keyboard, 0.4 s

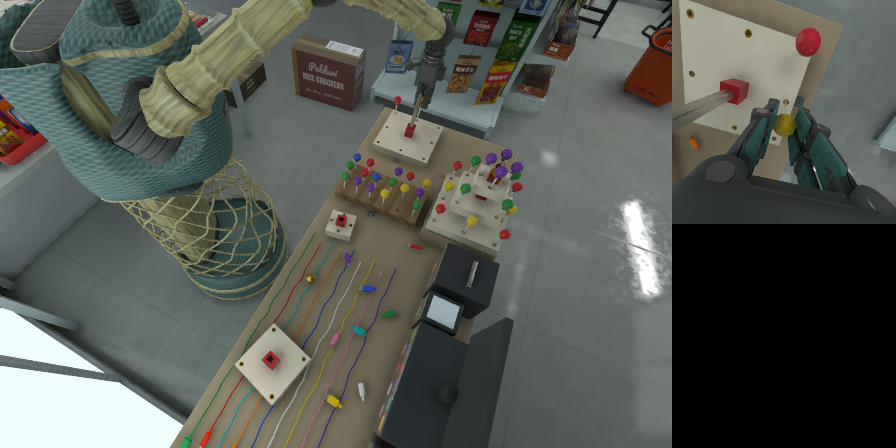R 330 760 978, 3 100 -5, 45 4 89, 24. Base. Camera 1704, 2 86 51, 100 -2 0

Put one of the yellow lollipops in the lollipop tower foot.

> d1 f10 x5
